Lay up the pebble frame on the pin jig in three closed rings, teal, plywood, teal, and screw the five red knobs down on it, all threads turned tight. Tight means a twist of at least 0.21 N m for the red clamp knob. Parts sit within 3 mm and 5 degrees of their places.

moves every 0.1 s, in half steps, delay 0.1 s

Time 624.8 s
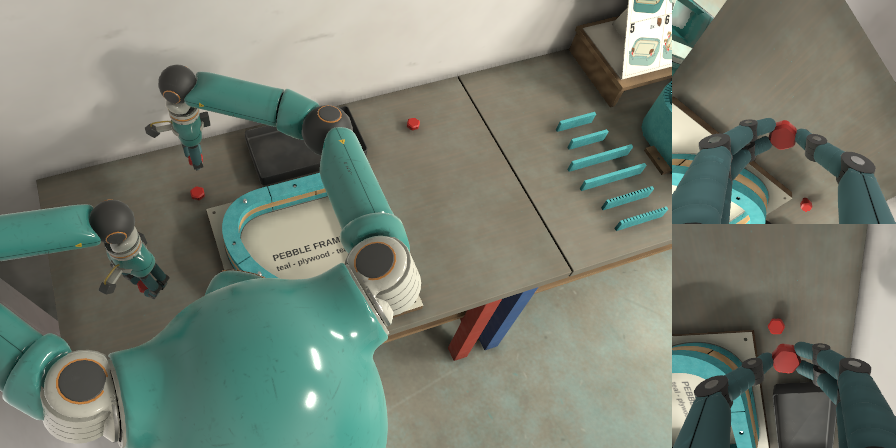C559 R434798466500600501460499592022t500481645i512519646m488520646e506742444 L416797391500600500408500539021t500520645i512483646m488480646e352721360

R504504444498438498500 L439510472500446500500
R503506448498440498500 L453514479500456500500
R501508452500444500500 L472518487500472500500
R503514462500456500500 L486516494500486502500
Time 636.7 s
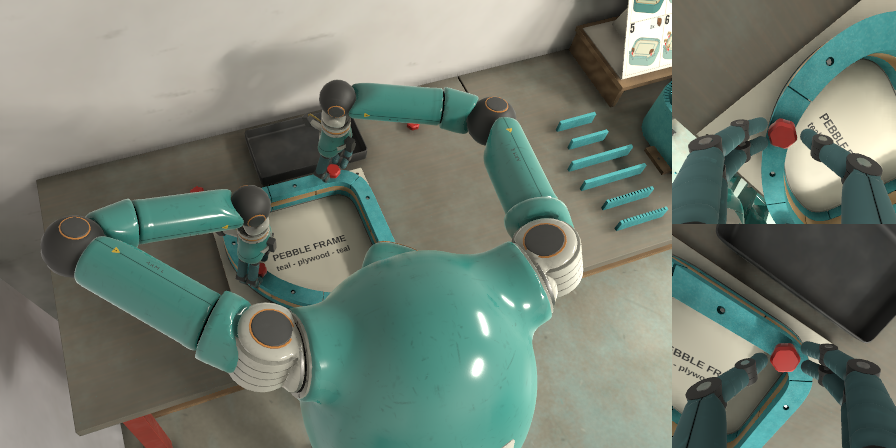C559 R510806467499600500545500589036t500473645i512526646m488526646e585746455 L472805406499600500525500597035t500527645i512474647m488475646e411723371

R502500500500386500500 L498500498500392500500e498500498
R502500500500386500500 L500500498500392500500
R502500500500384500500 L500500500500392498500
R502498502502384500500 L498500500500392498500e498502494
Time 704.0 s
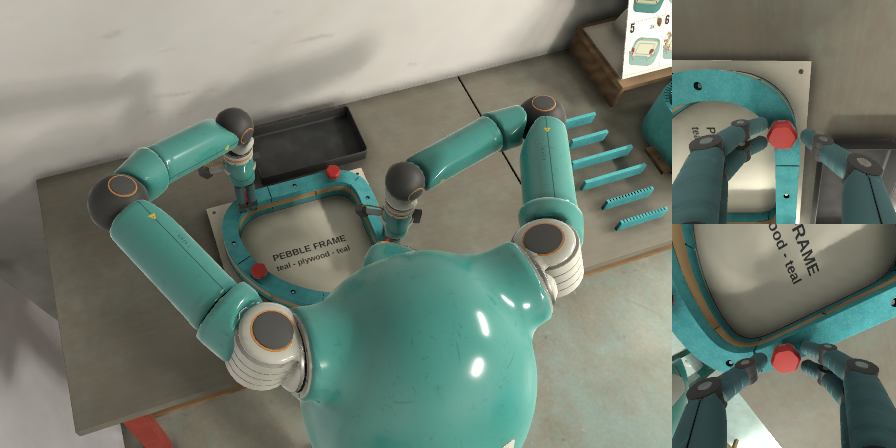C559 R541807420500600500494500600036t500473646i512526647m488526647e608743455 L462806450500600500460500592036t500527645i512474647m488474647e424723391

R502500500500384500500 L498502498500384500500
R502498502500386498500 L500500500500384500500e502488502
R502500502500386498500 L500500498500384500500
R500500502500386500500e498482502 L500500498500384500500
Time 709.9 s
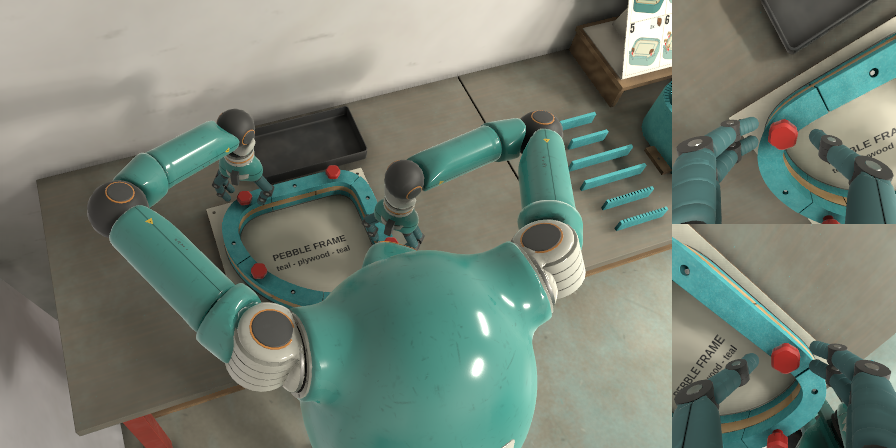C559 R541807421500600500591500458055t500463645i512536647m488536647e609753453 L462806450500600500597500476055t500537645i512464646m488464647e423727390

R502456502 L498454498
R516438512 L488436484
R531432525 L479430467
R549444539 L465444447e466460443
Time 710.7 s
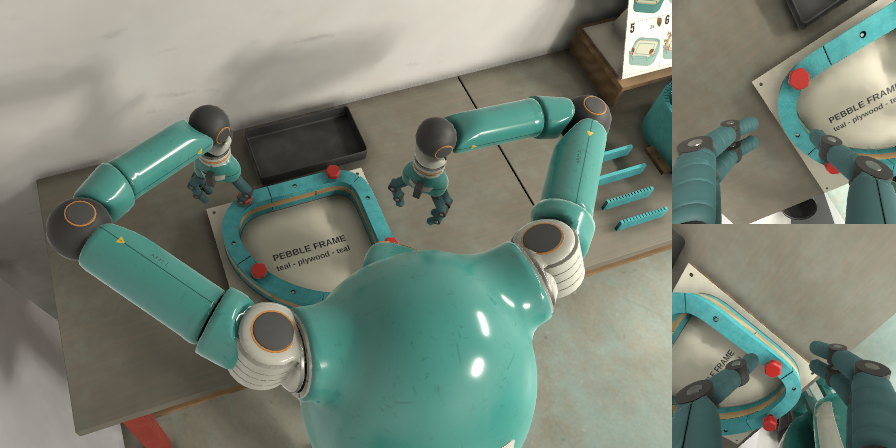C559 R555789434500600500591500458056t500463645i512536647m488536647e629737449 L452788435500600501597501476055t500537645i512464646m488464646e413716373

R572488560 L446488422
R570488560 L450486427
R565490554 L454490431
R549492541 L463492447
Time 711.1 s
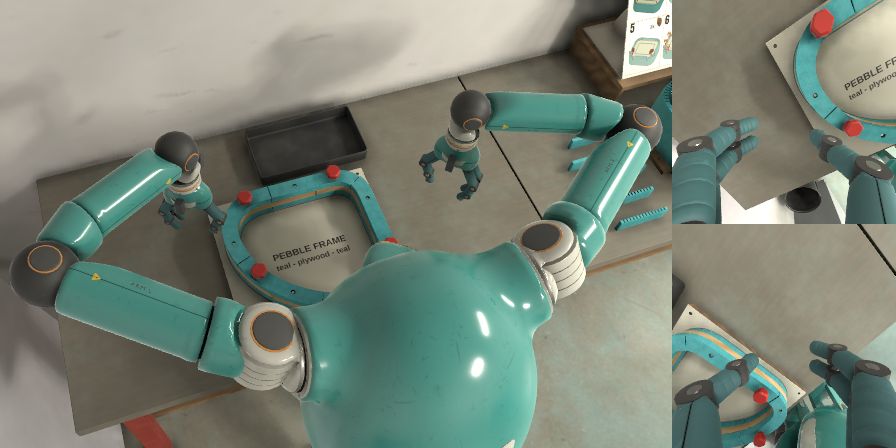C559 R571786447500600499591500458056t500463645i512536647m488536647e646731439 L441785417500600501597500476055t500537645i512464646m488464646e407713352

R533494529 L475494463
R516498514 L488498484
R504500504 L498500496
L500500500
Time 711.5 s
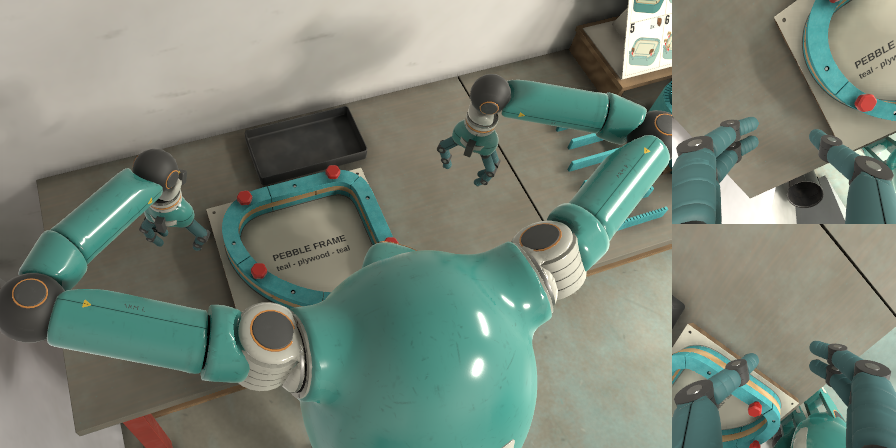C559 R578785454500600500591500458056t500463645i512536647m488536647e651728434 L435784409500600500597500476055t500537645i512464646m488464646e405712342

hold
hold
hold
hold
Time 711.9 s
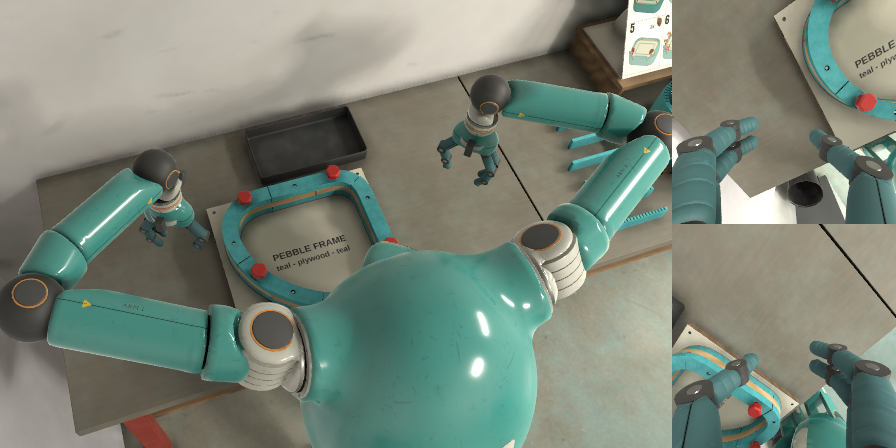C559 R578785454500600500591500458056t500463645i512536647m488536647e651728434 L435784408500600500597500476055t500537645i512464646m488464646e405712342

hold
hold
hold
hold
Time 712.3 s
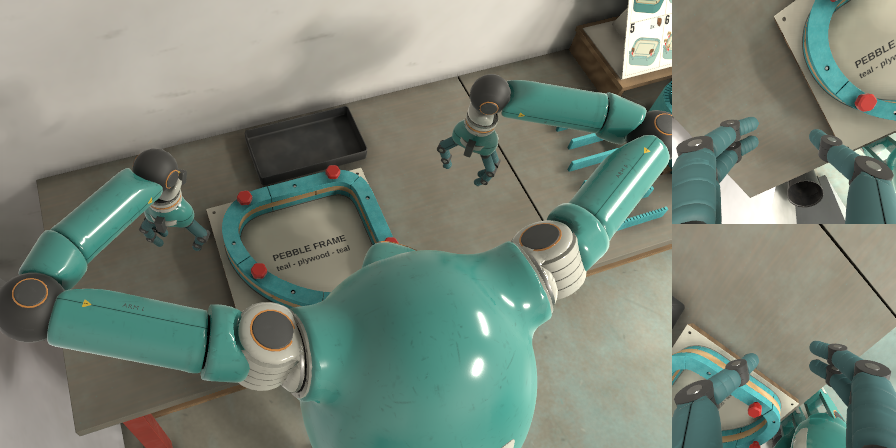C559 R578785454500600500591500458056t500463645i512536647m488536647e651728434 L435784409500600500597500476055t500537645i512464646m488464646e405712342

done
